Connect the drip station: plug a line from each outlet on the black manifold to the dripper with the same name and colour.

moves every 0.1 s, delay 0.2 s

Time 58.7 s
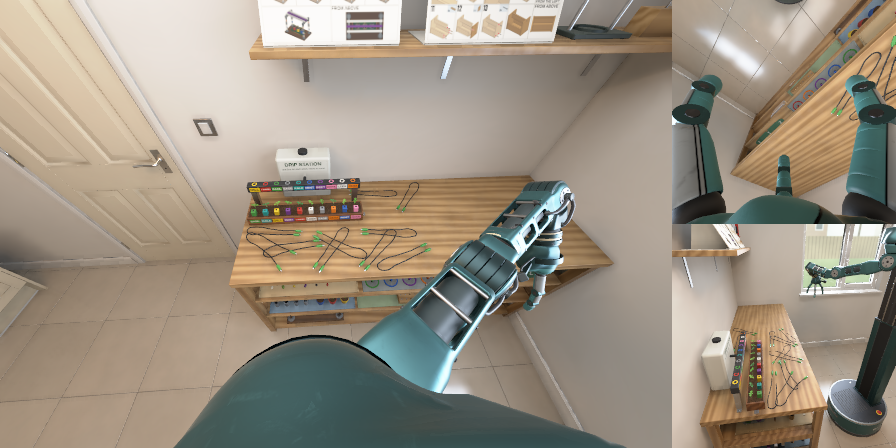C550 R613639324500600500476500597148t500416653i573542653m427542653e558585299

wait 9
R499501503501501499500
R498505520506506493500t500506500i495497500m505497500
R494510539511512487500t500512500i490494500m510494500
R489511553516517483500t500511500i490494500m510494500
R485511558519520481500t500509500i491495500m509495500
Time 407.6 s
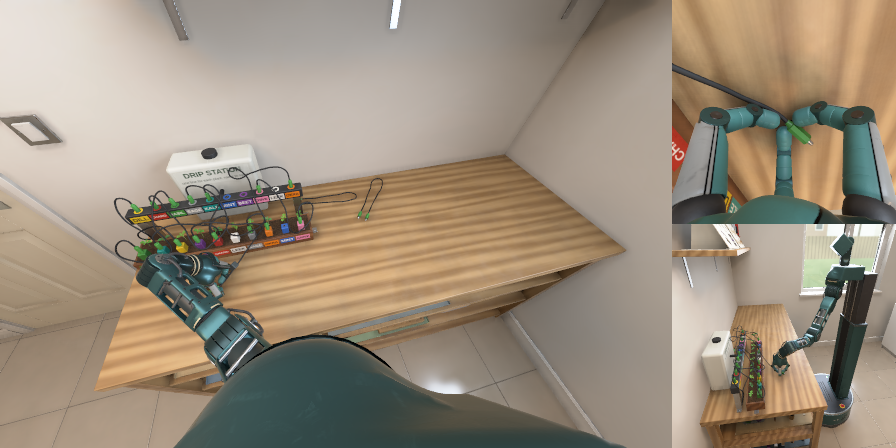C550 R400675333500600500458500409015t500485636i517510637m489506637e446624280

Rt500512493i483490487m515491487
hold
Rt500507496i483490488m515491488
hold
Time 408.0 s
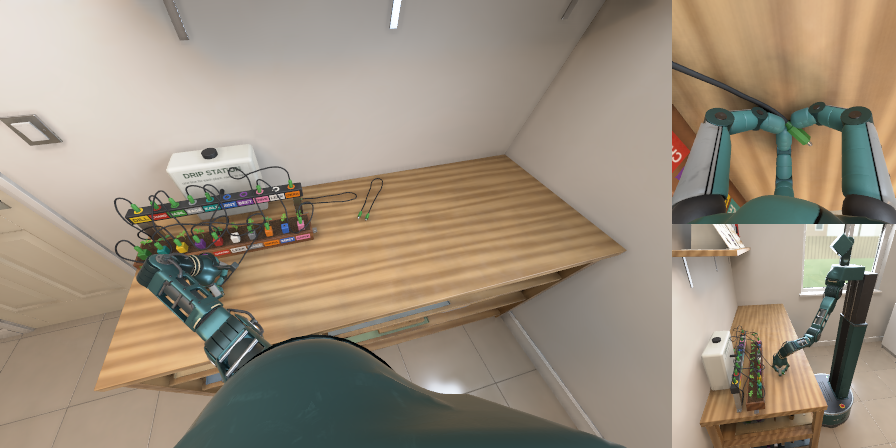C550 R400676333500600500458500409007t500493632i515509635m491505634e447624279

Ri482490488
R500498500t500506496m516491488
R500494500
R500490500
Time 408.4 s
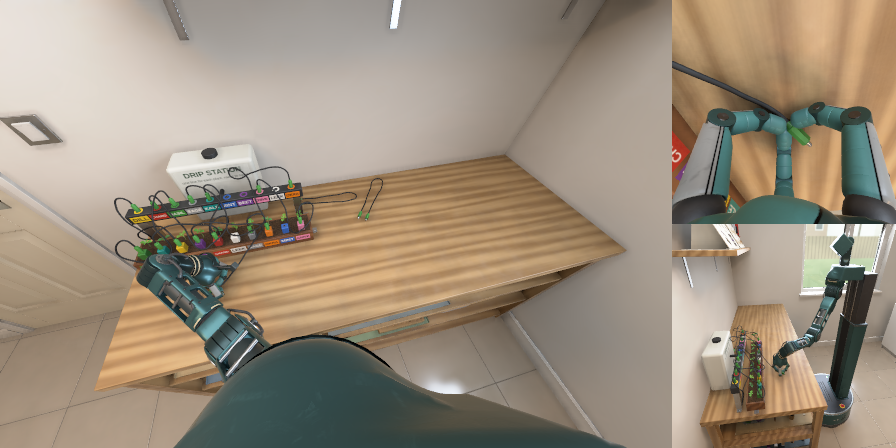C550 R400676333500600500459500409006t500494632i515509635m491505635e447624279

R500486500i481489487
R500482500
R500479500t500507496m517490487
R500482500t500507495
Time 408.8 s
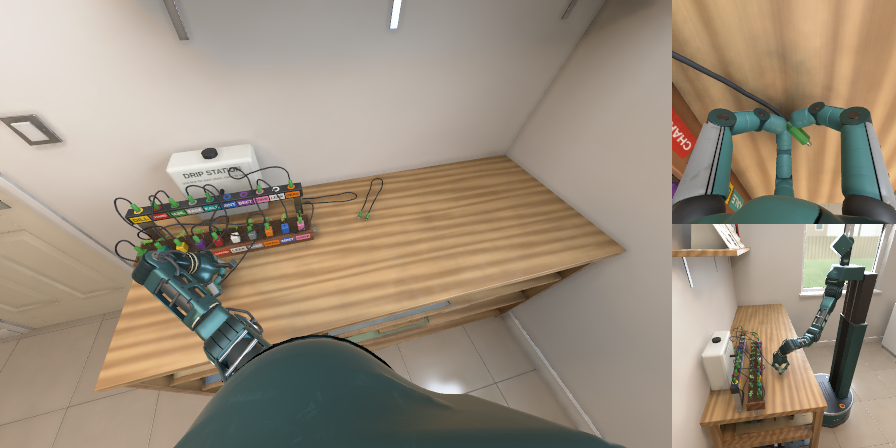C550 R400671332500600500459500409006t500494633i515509636m491505635e446624280

Ri481489486m517490486
Rt500507494
hold
hold
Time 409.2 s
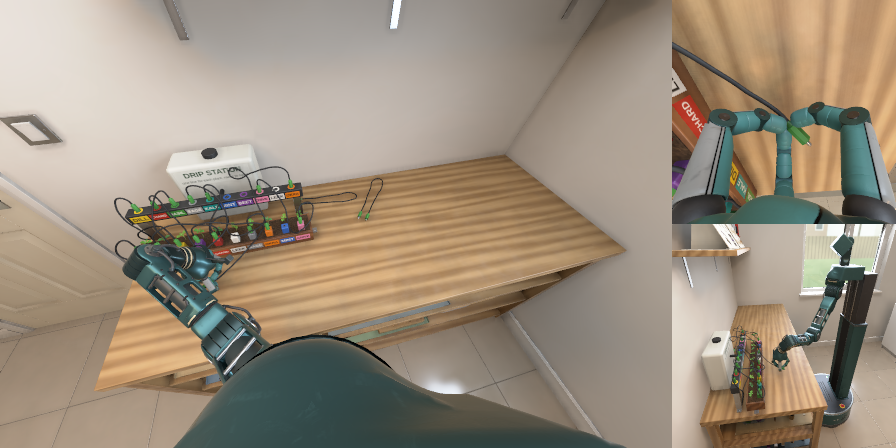C550 R400665332500600500459500409006t500494633i515509637m491505636e445623280

R505488506511501508500
R511476511523503517500
R517468515530505518500
R519464518532506516500
R519462522534505512500
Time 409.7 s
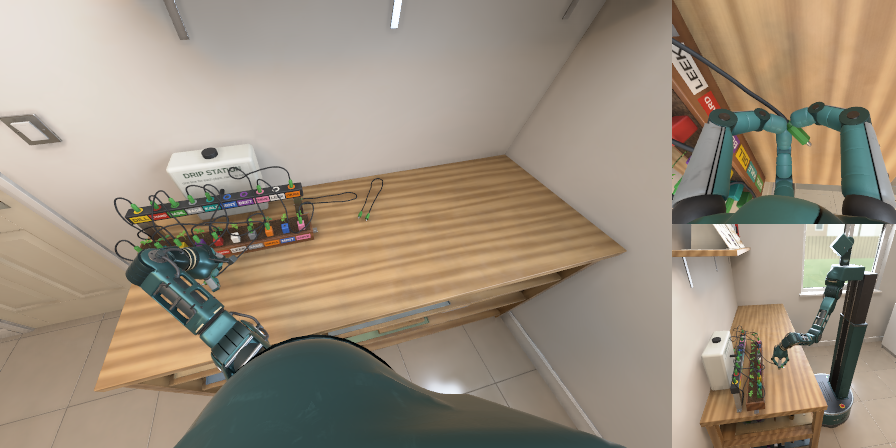C551 R402661335489598515456509410006t500494633i515509637m491505636e452629276

R519462524536505508500
R519460525537504503500
R520459526538503500500
R520458528537501496500
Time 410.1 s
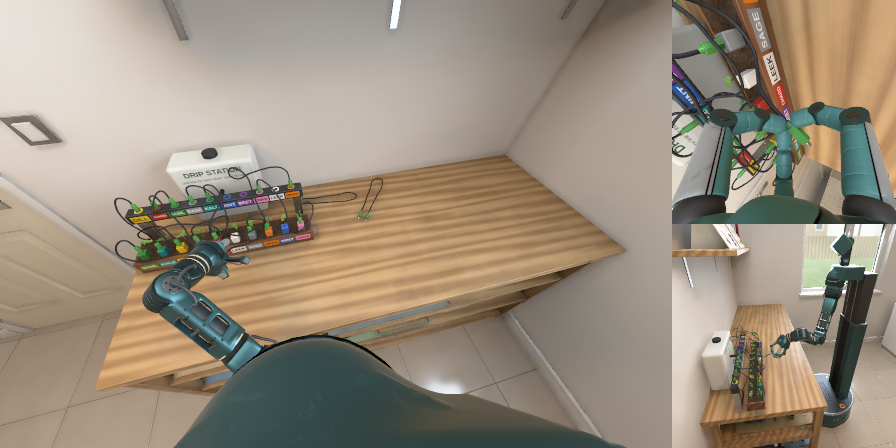C550 R409644345475576560446540426005t500494633i515509637m491505636e463639267

R520459531536499491500
R516460537534498486500
R512464544531497481500
R504473553525496477500
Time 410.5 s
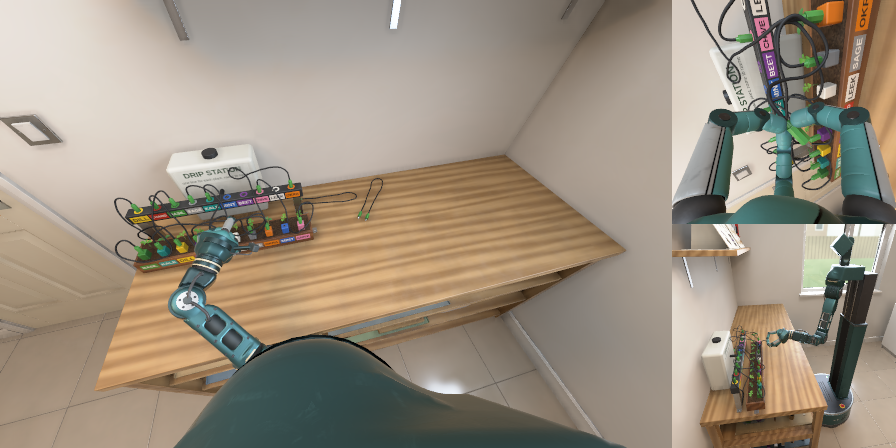C550 R418625358479537591448575458005t500494633i515509637m491505636e471642264

R497484559518494474500
R491495562509493473500
R487503561503494473500
R488508552498495478500
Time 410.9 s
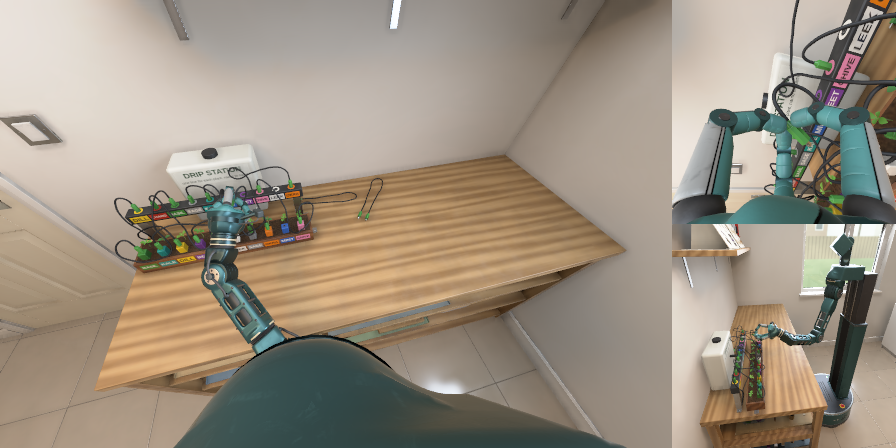C550 R420613380480508598478597488005t500494633i515509637m491505636e471639273

R490510542495496483500
R493509530495497489500
R495507520496498493500
R498505510
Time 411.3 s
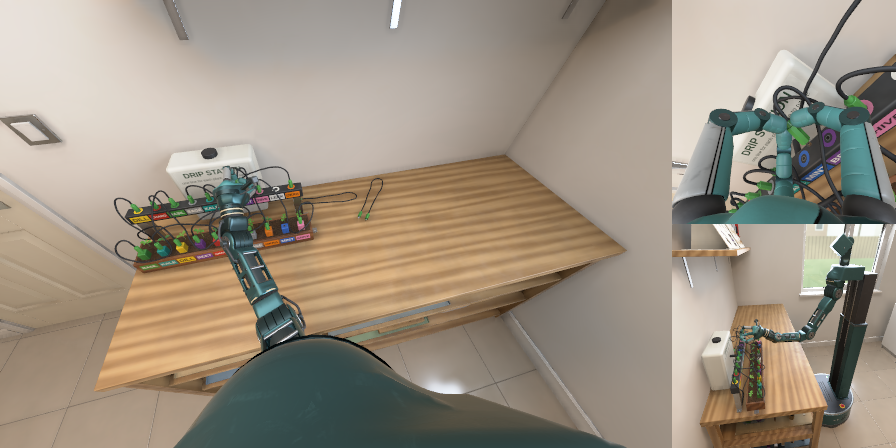C550 R415616402477516596511598486005t500494633i515509637m491505636e467630289

R499502504499500499500
hold
hold
R500504501
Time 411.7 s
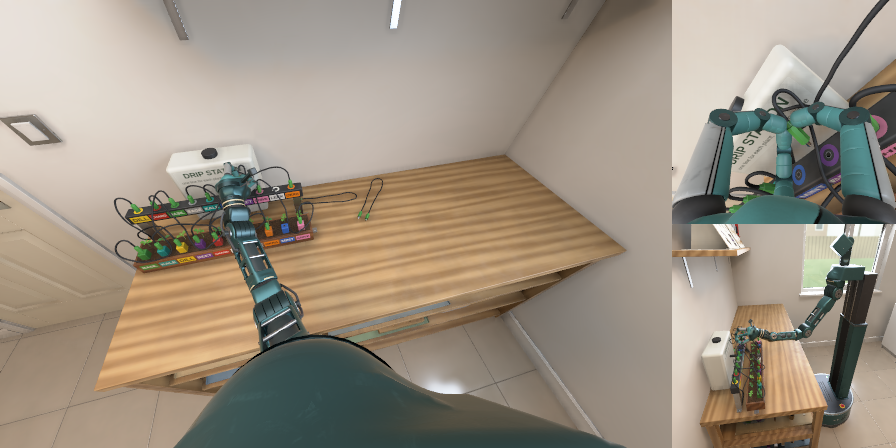C550 R414618407477521595517597483005t500494633i515509637m491505636e465627294

R500508502500500499500
R499510503
R499510503501500499500
R499511501
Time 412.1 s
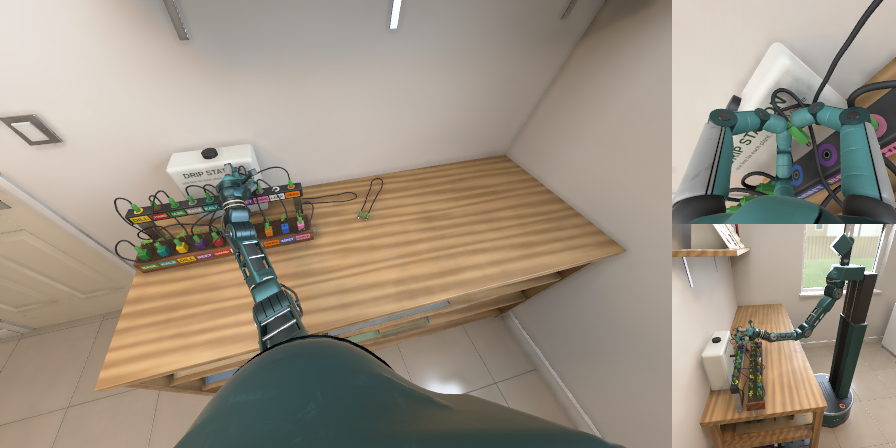C550 R414620408477521595518597483005t500494633i515509637m491505636e465626294

R500511500500499499500
R500512500m518490485
R501513501
R502513502499500501500
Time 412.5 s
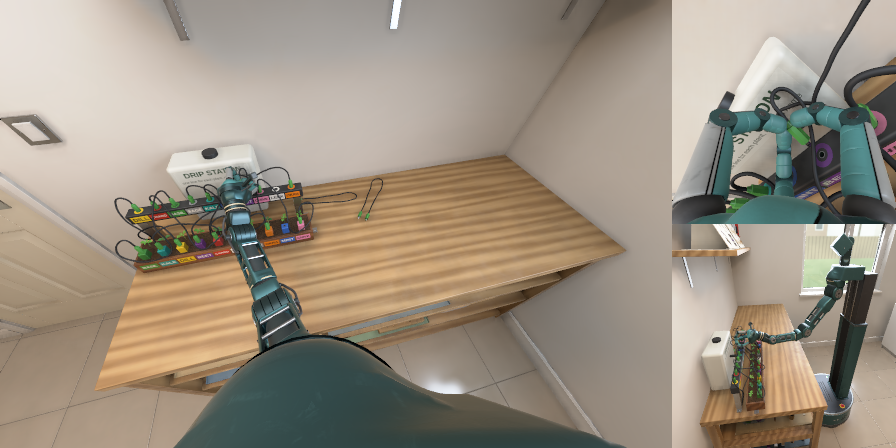C550 R413623409477520595519597484005t500494633i515508637m491505636e465626295

R503509501i481489485
R504510498t500508494
R504510494
R505511491
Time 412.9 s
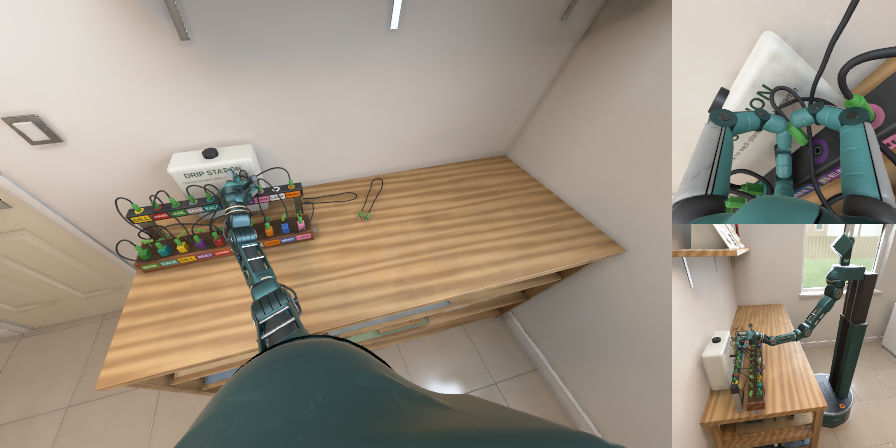C550 R413625408478520595519597484005t500494634i515508637m491505636e465625295

R504512489i480488485
R503513488
R502513488
R501515491
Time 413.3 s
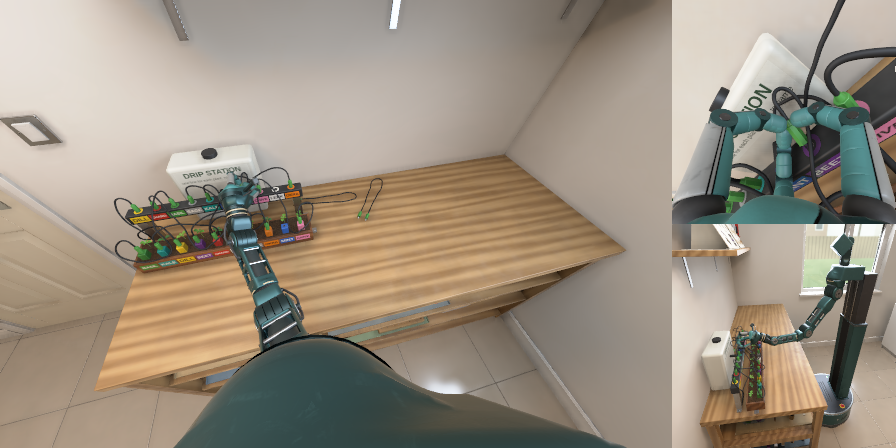C550 R414625406477520595518597484005t500494634i515509637m492505636e466628292

R501515495
R500517497t500508493m518490485
R500519497
hold
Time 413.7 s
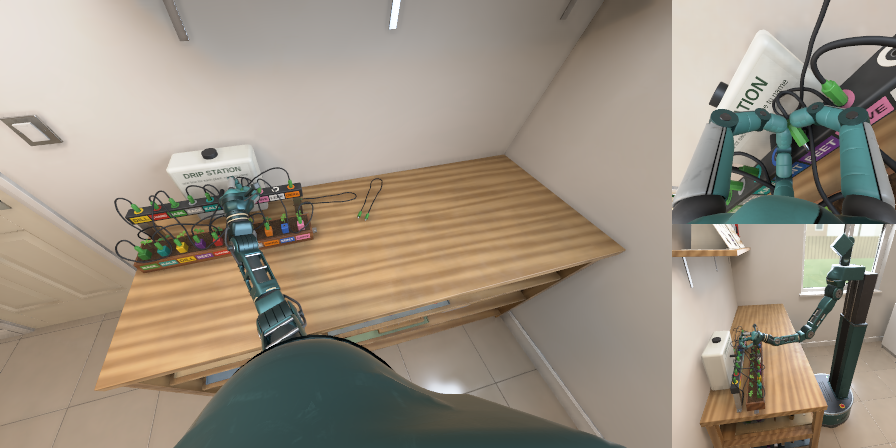C550 R415627403477520595518597484004t500494634i514508637m492505636e467631290

R499502502500500500500t500509492
Ri479488484
Rm518489484
hold
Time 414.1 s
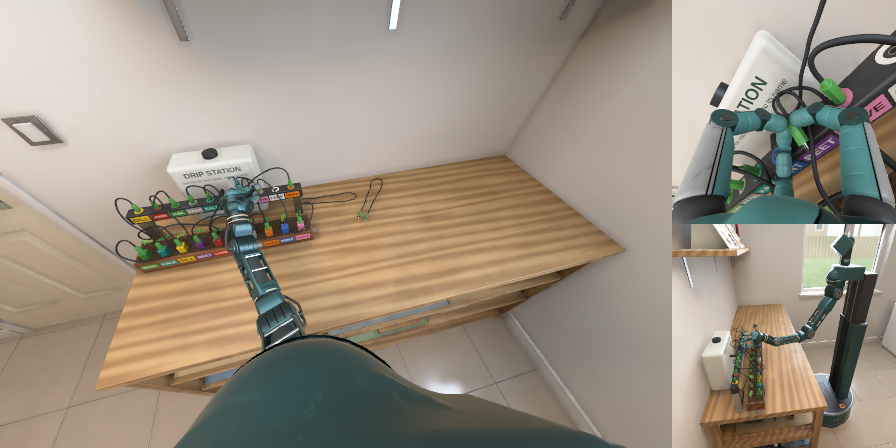C550 R415627402477520595516597484004t500495635i514508637m492505637e467631290

hold
R500509499500500498500
R500515498499499496500
R500519498
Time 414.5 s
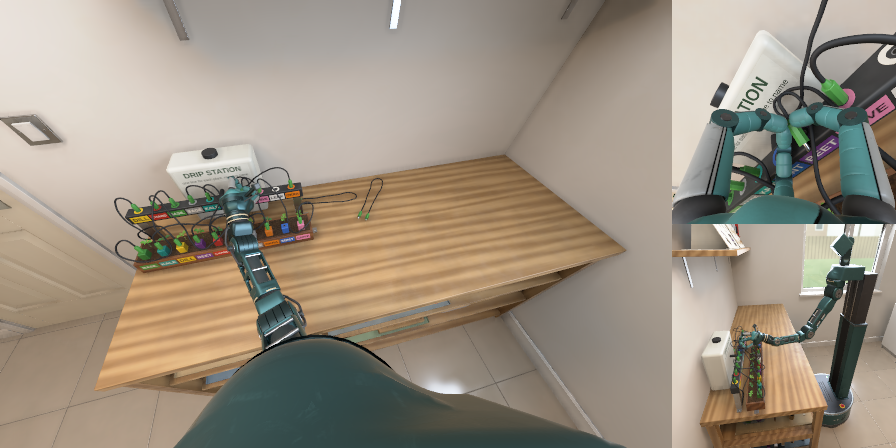C550 R415627402477519595516597484004t500495635i514508637m492505637e467631289

R500522497
R500522498
hold
hold
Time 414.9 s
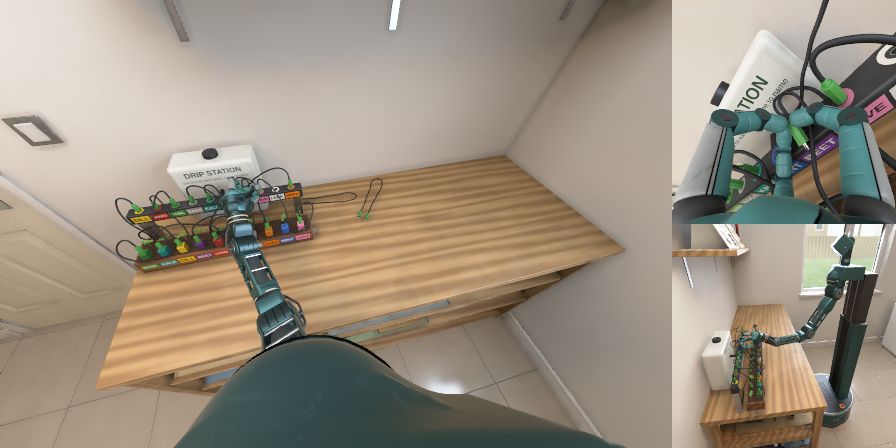C550 R415627402477518595517597485004t500495635i514508638m493504637e467631290

R500511500
R499501500
R499495500
R500491500t500509492
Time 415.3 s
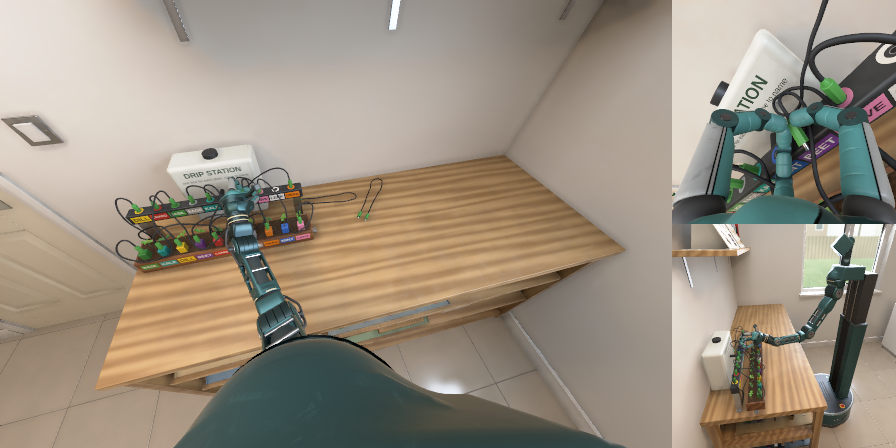C550 R415627402476520595518597484004t500495635i514508638m493504637e467631290

R501485500
R501484499
R500489499
hold
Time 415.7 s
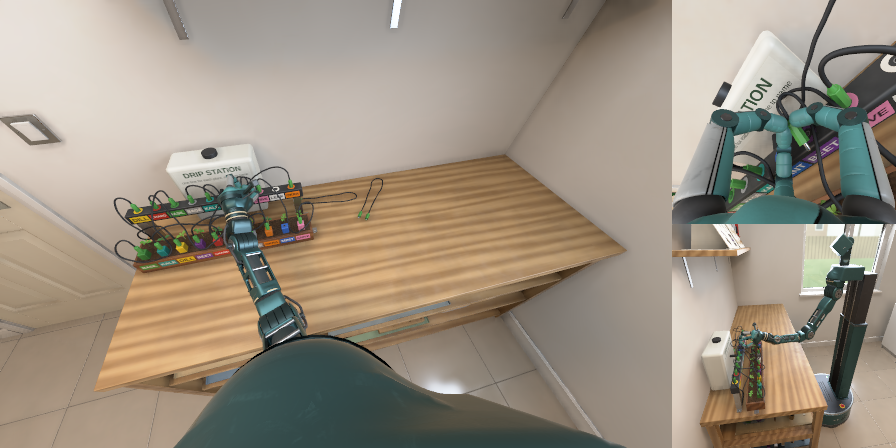C550 R415624401477521595520597483004t500495635i514508638m492504637e468631288

Rt500508493i481489485m517490486
Rt500504496i486492490m512493491
Rt500500499i491495495m507496496
R501500498t500498500i493496497m504497498
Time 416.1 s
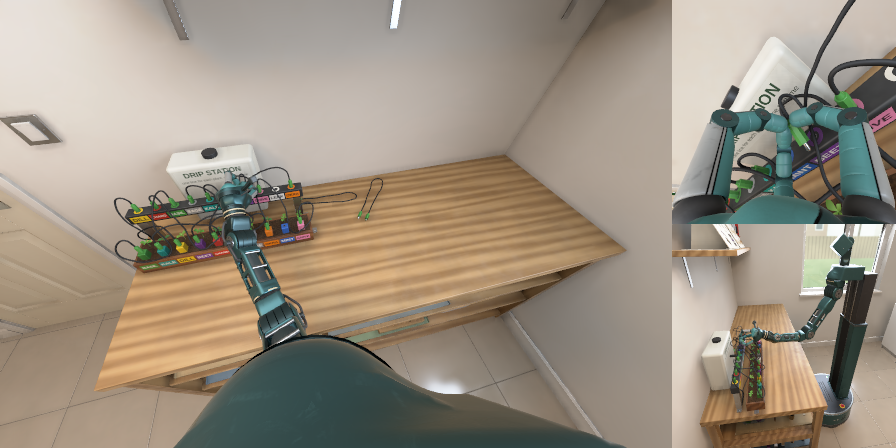C550 R415621401477521595520597484004t500495635i514508638m492504637e468631288

R504500487501501503500
R507501473503502507500
R509501459503504511500
R511500452502505514500
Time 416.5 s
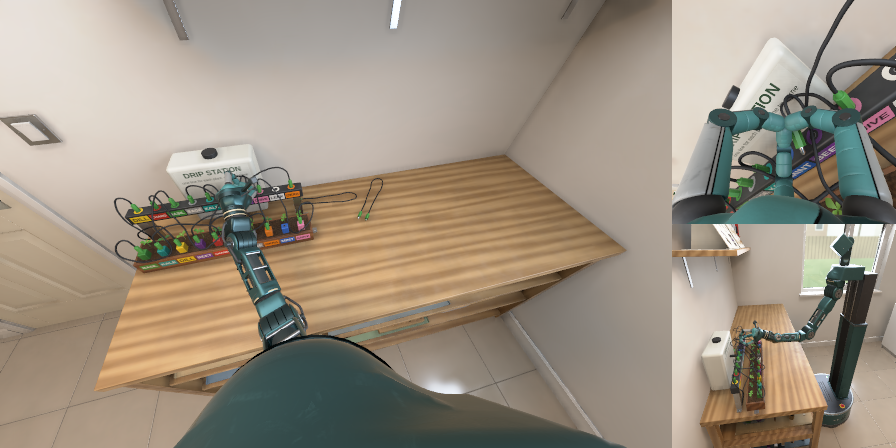C550 R416621399477520595518597484000t500492635i508505635m493504637e468632287

R511500450500506516500
R512500450497506518500
R512500450493506519500
R512500451489506519500
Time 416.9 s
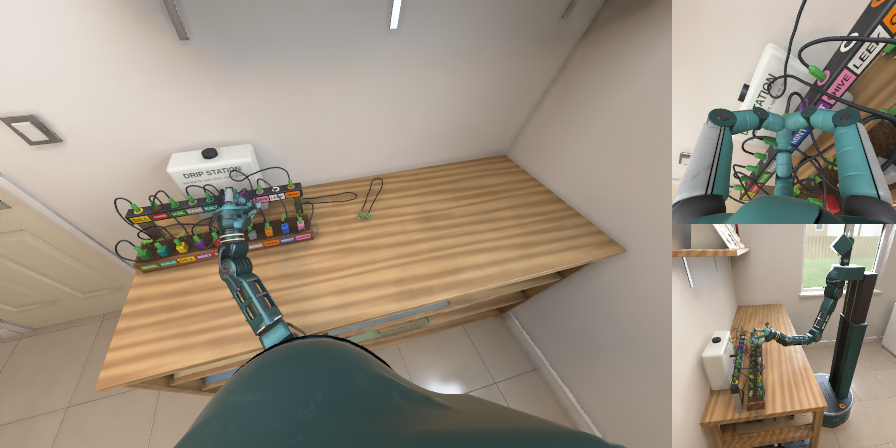C550 R420621381480513597498599486000t500492635i508505635m493504637e473641272

R511503451485505519500
R509508451481504518500
R505515454476501514500
R501522457473499511500
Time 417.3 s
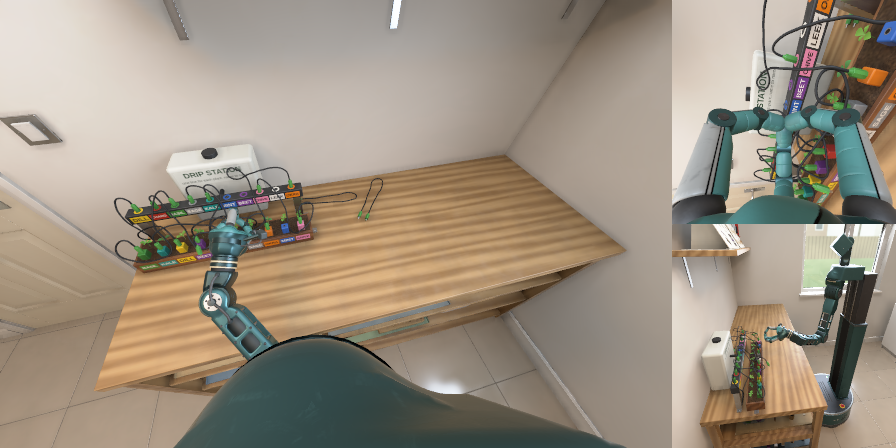C550 R425621359483522596470591473000t500492636i508505635m493504637e479645260

R496529463470497506500
R493535468468496501500
R489538474467494496500
R487541478467493492500
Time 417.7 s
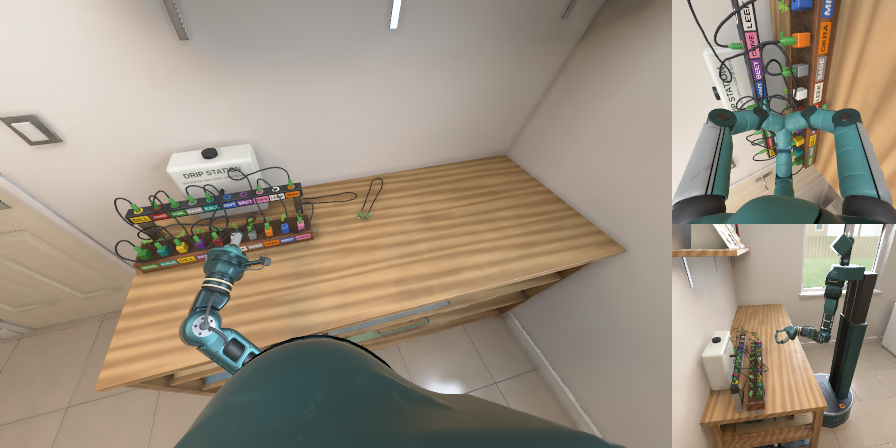C550 R426631341476553581457569442000t500492636i508505635m493504637e481646255

R486541482468492489500
R486541484469491487500
R488537486472492486500
R490533488475493486500
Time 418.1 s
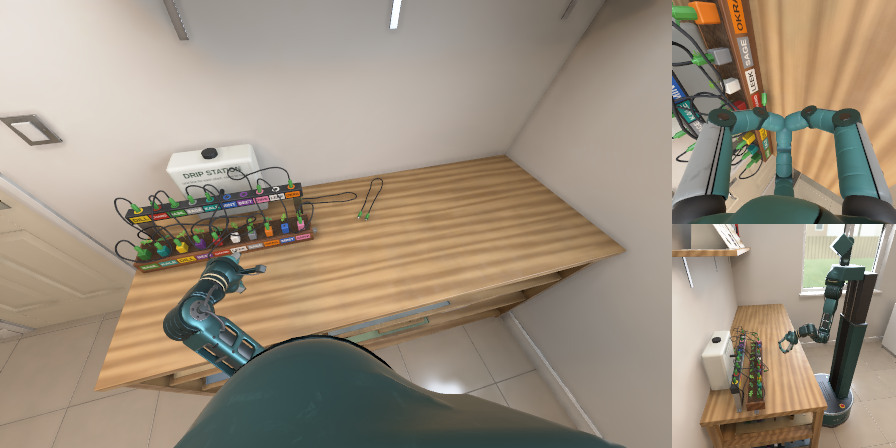C550 R421649329477586545469538413000t500492636i508505635m493504637e474644259

R493525492481494488500
R496518496487496491500
R498513498491498494500
R499511499495500496500
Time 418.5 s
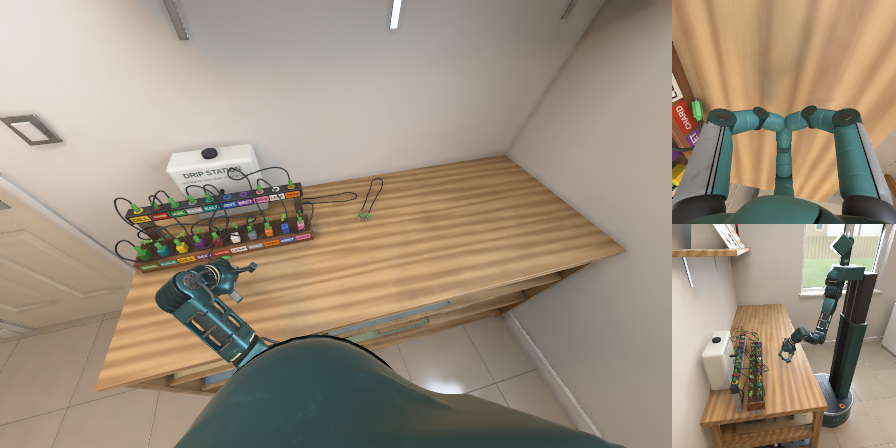C550 R417664323493599509484508402000t500492636i508505635m493504637e466639267

R500513500498500498500
R500516500
R501516500
R500512500500500500500
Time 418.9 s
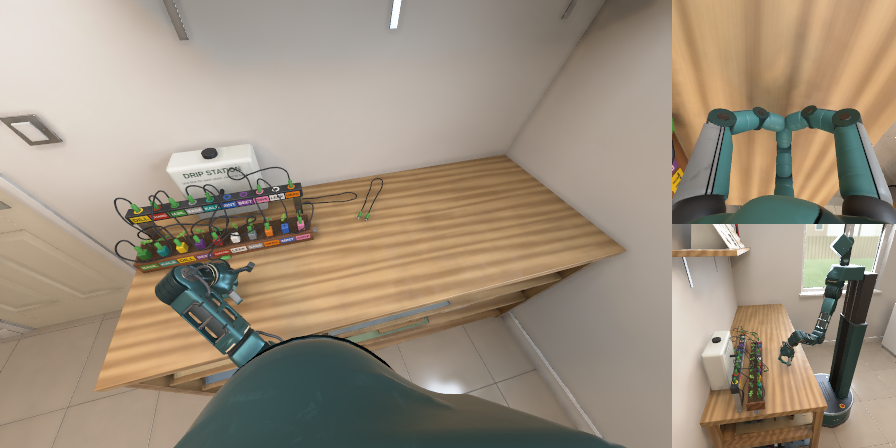C550 R417669322500600500486500401000t500492636i508505635m493504637e463638269

R500507501
hold
hold
hold
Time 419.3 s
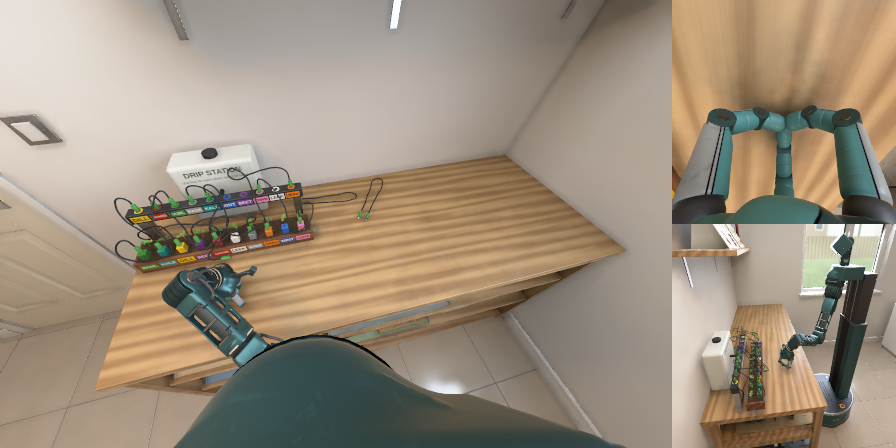C550 R417675323500600500486500401000t500492636i508505635m493504637e464639268

R496489502511497504500t500499500i500500499m501499498
R491479506522492508500t500492500i505503500m495503499
R486477510528488506500t500486502i510506501m488507500
R481482514529487502500t500486501i511506502m486508501
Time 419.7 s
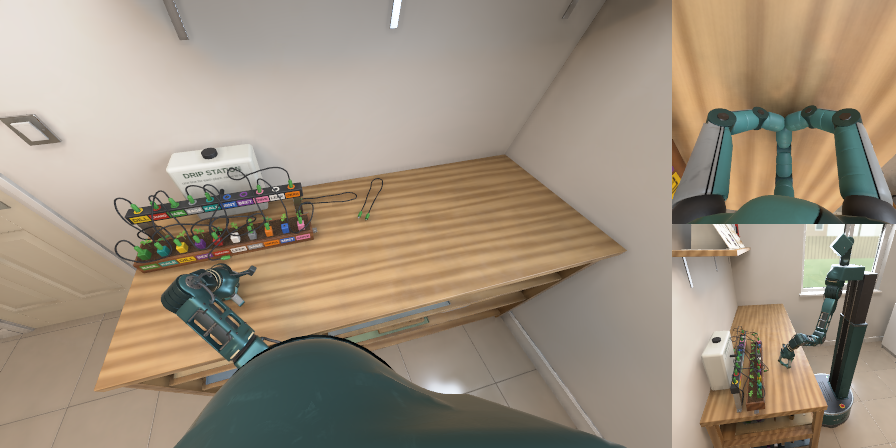C551 R416672323497599510489510401001t500491636i509505635m493504637e466639267

R478487517530485498500
R478490518529484495500i504502500m495503500
R477490518528483493500
R477491518527482492500t500501500m500500499
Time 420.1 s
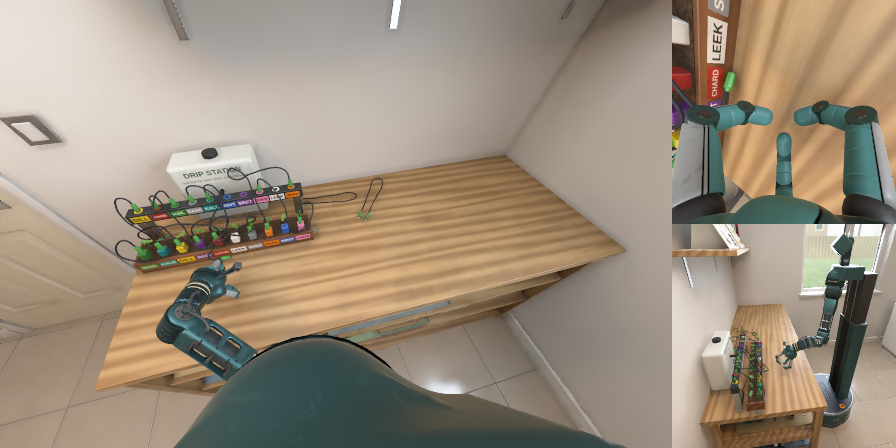C550 R407664331489587549508550414029t500476637i519511637m480512637e470643259

R478492518524483491500t500501500
R479493518520484491500
R482494517515488492500
R486497515510492494500
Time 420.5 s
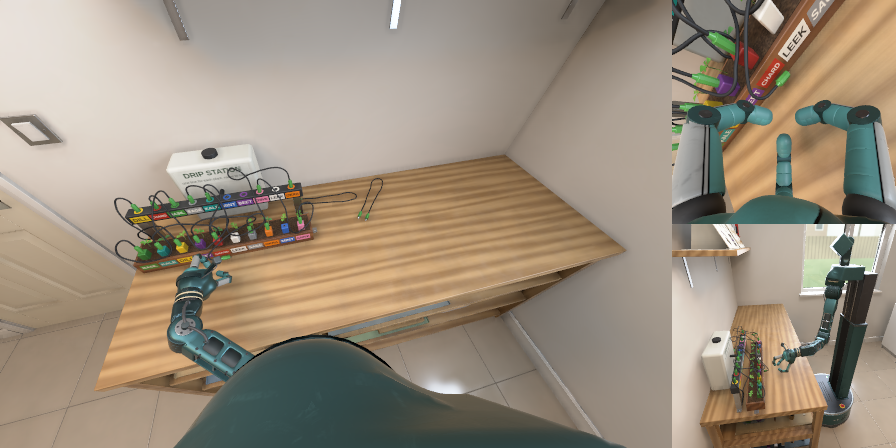C550 R398660340484565574535574442030t500477636i520512636m479512636e472643258

R490499513506495495500
R493501511503497496500
R496500507
hold
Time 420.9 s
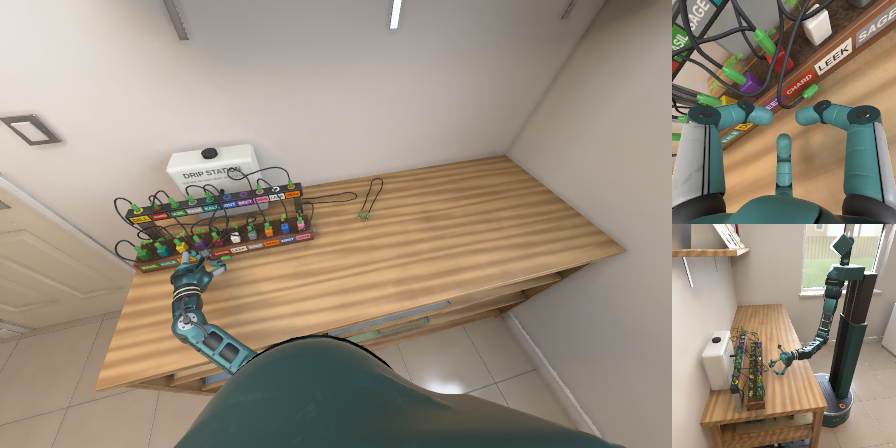C550 R392659346481557580548577457030t500477636i520512636m480512636e470642260

hold
hold
R499503505
R498507510
R497509513
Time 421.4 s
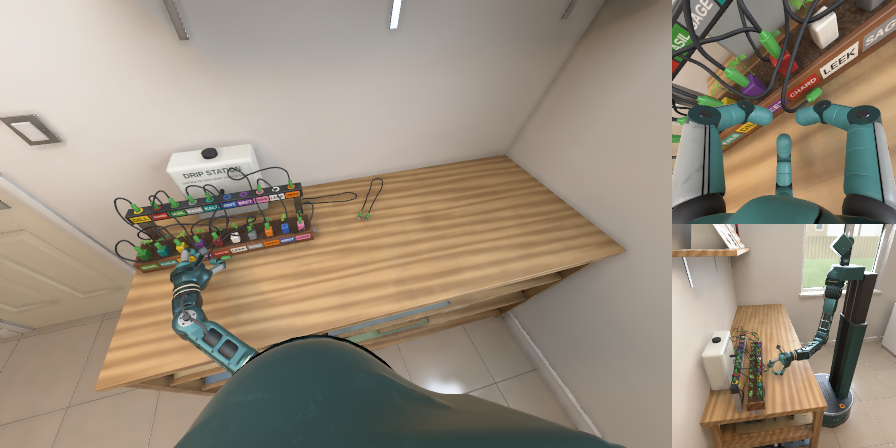C550 R391659347481557580549576458030t500477636i520512636m480512636e468642261

R497509513
R497508513
R497507512
R498505507
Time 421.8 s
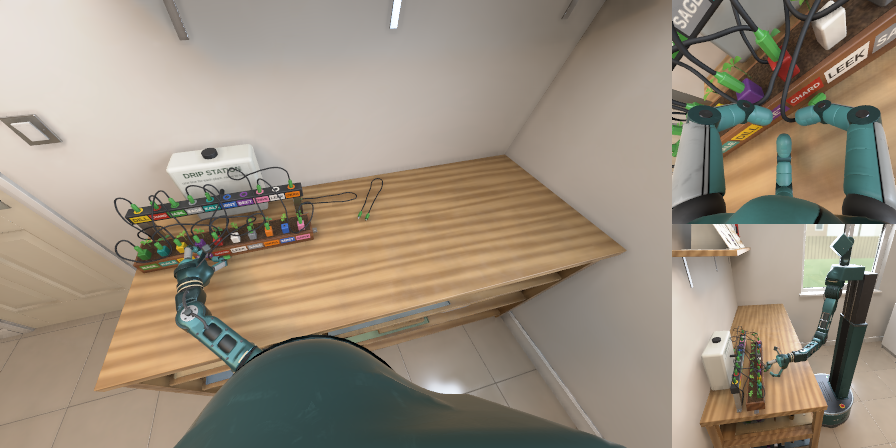C550 R390662352481557580549576458030t500477636i520512636m480512636e466640264

hold
hold
Rt500502500i498499500m502499500
Rt500504500i496498500m504498500
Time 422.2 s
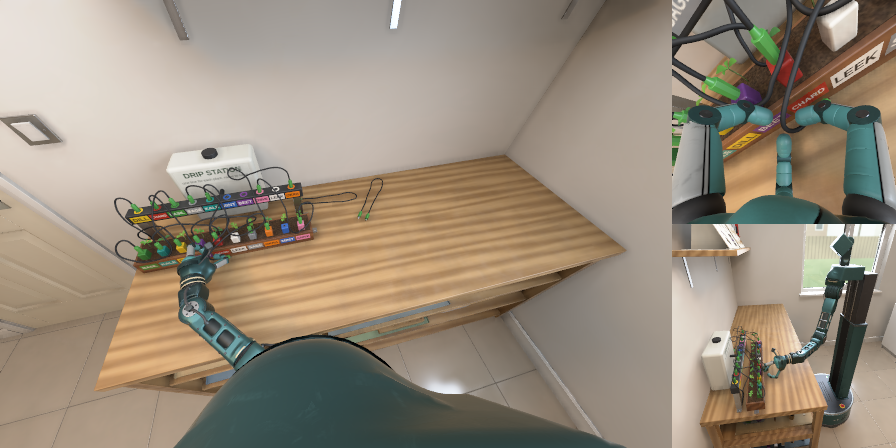C550 R389664355481556580548577458030t500477636i520512636m480512636e464639266

Rt500504500
Rt500504500i496498500m504498500
Rt500504500i496498500m504498500
Ri496498500m504498500
Rt500504500i496498500m504498500
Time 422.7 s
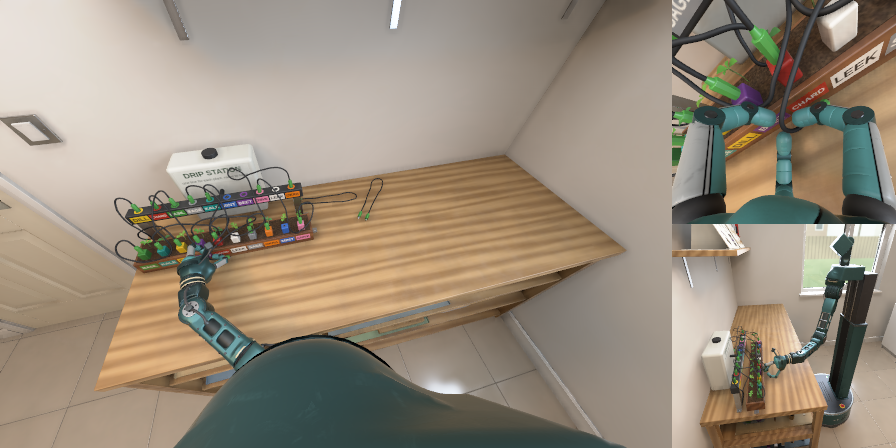C550 R389664355481556580548577458021t500481636i516509636m483510636e464639266

Rt500504500i496498500m504498500
Rt500504500i496498500m504498500
Rt500504500i496497500m504498500
Rt500505500i496497500m504498500
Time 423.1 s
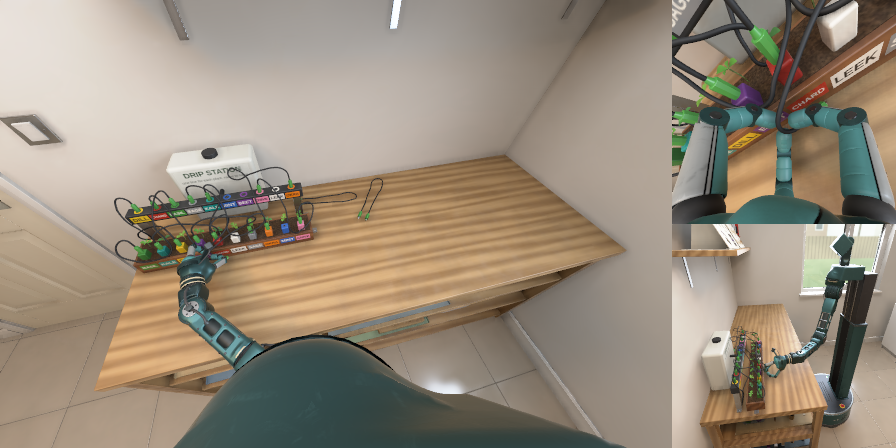C550 R389664355481557580548577458012t500486637i512507636m488507636e464639266

Rt500505500i495497500m504498500
Rt500505500i495497499m504497500
Rt500505500i494497499m505497500
Rt500506499i498499498m503498499
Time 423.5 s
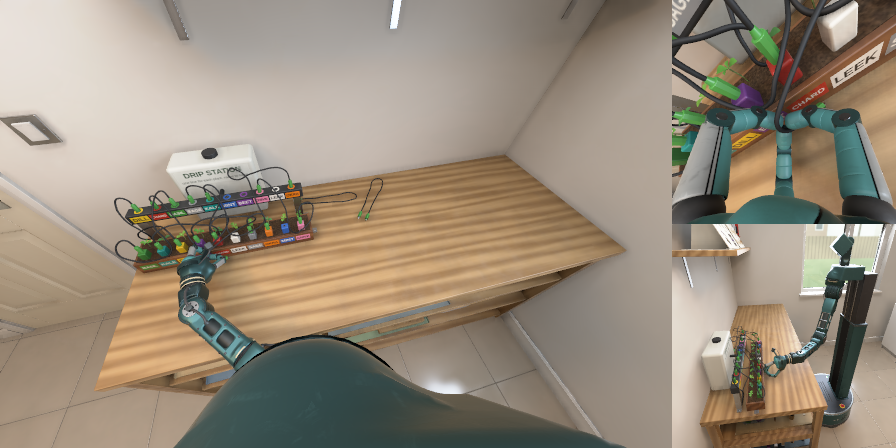C550 R389664355481557580548577458003t500491637i509505638m491505637e464639266

Rt500506499m501499498
R500500501t500503498i494496495m505497496
Rt500504496i489493492m510494493
Rt500507493i485491488m514492489
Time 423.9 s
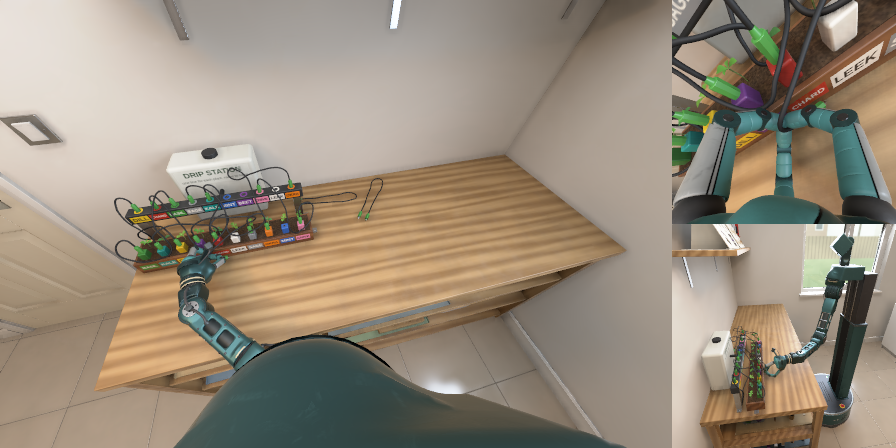C550 R389664355481557580548577458000t500496637i509505639m492505638e464639266

Rt500508492i484491487m514492488
R503500495500499501500t500509493m514492489
R507499486501498502500
R513499477500500503500
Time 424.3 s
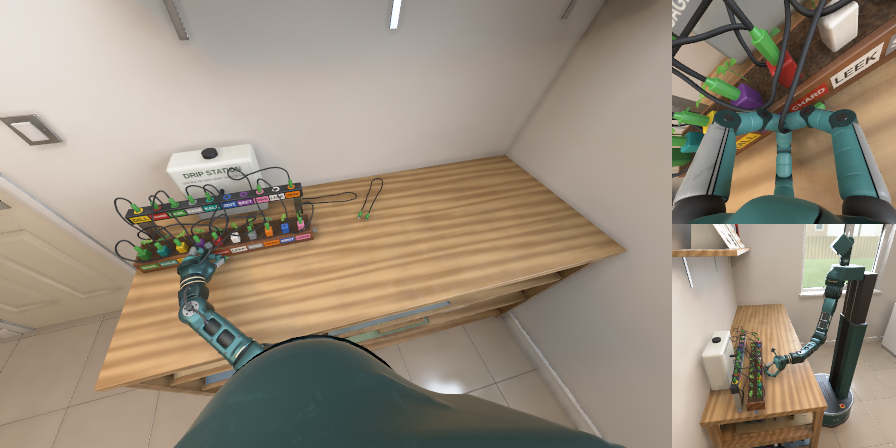C550 R389664355481557580548577458000t500496636i507504638m493504637e464639266

R517498472498503505500
R519498470494506506500
R521498472489510506500
R524499474484512505500
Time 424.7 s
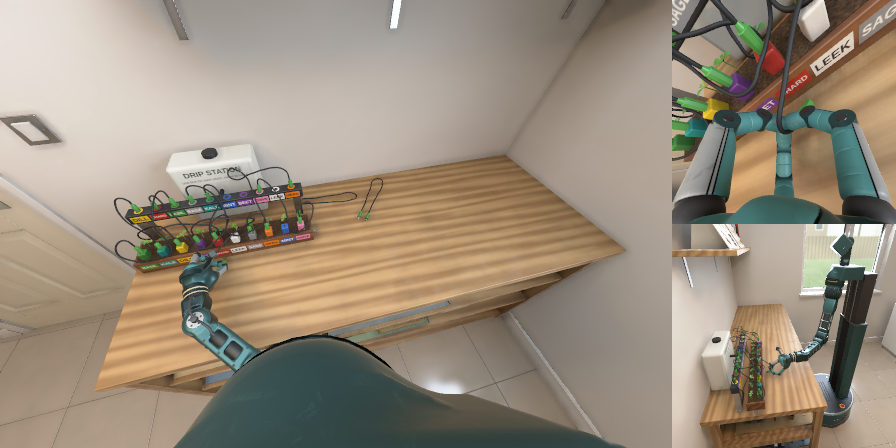C550 R394664347478556580545578457000t500496636i507504638m493504637e471643260

R526501476480513504500
R528502479477514502500t500509493
R529501482474513501500
R531502485472511499500
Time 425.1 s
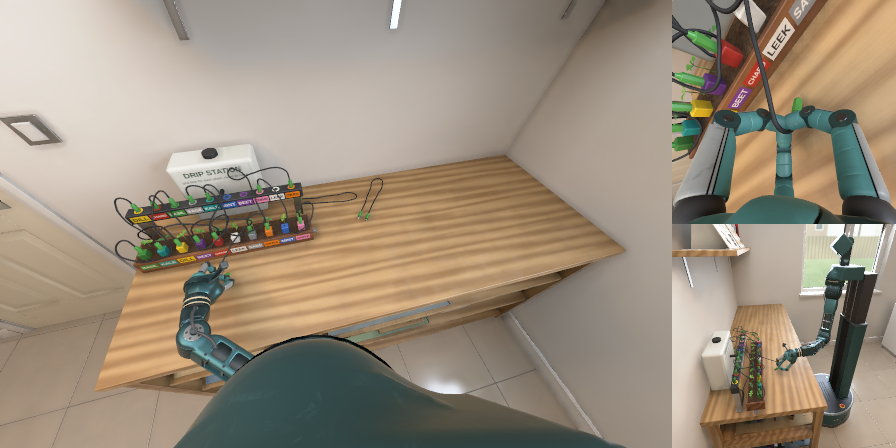C550 R405664335485571569530570435000t500496637i507504638m493504637e477645255

R532503486471508498500
R532503487472505497500
R532503487474503496500
R528503489478501496500
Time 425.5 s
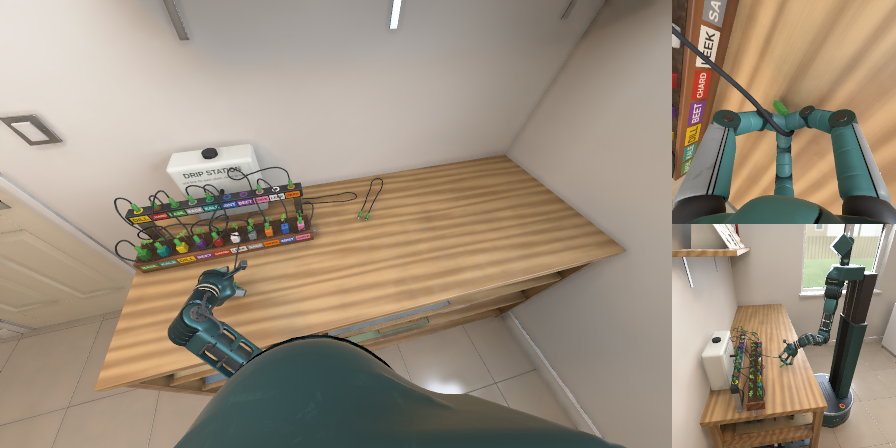C550 R418665327494592538517538409000t500495637i507504637m493504637e476644258

R522502491483500497500
R518502492489499498500
R515502493493500499500
R510502495496500499500
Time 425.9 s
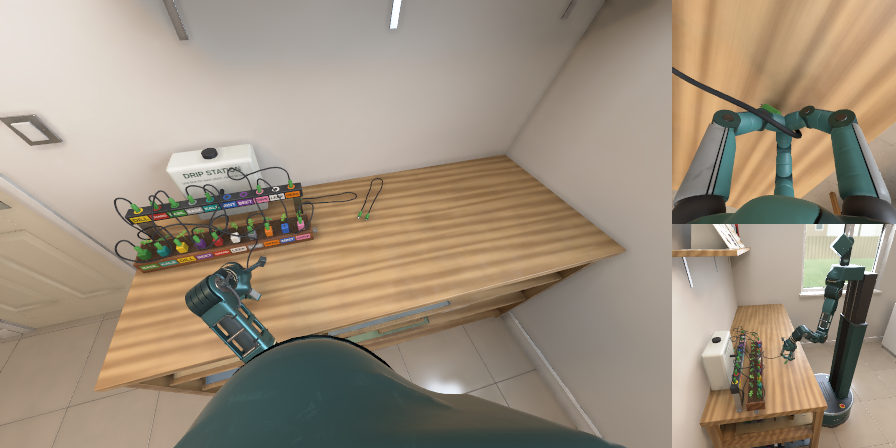C550 R430667321499600507517507402000t500495637i507504637m493504637e476644263

hold
R501500500
hold
hold
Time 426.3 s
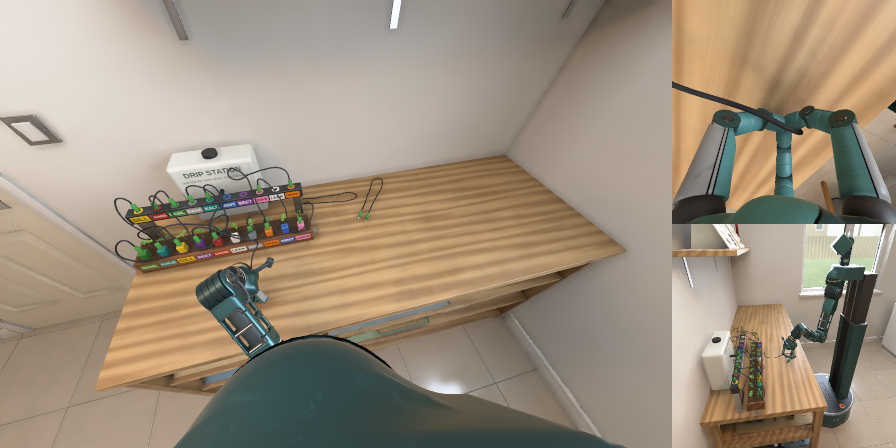C550 R434667319500600500518500402000t500495637i507504637m493504637e477644263

hold
R500503500i486492488
R500505500t500507494i488493490m511494491
R500502500t500499498i497498496m503498496
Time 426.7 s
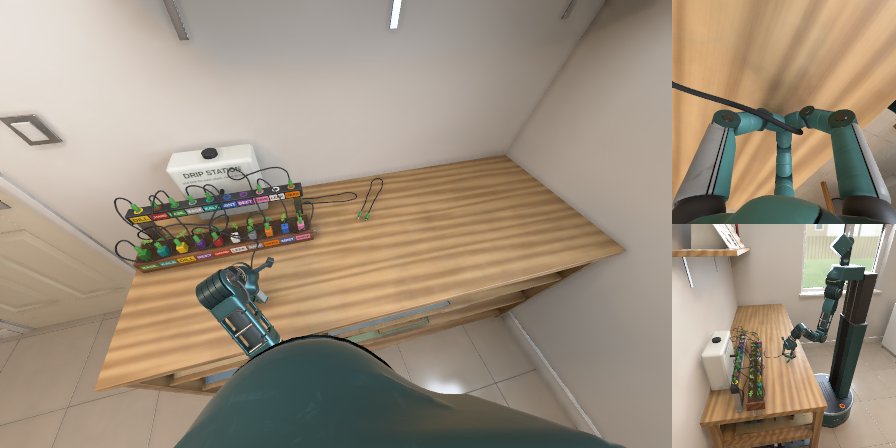C550 R434667319500600500517500402000t500495637i507504637m493504637e477644263

R500498500t500498500i499500499m501500499
R500496501t500492500i506503499m494503499
R500496500t500495501i502501499m498501500
R500497500t500490500i507504499m495503500
